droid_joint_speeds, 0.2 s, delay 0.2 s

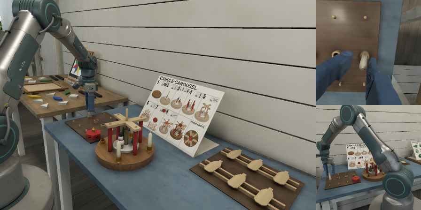R joints -22 34 91 0 55 52, 579 221 68, 0 0 -100, 51 86 0, 32. Torso joints 59. Base. Camera -133 -573 442, 84 44 -31, 48 -87 7

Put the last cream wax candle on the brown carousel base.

[0.00, 0.00, 0.00, 0.00, 0.00, 0.00, 0.97, 0.000, 0.000, 0.000, 0.00]
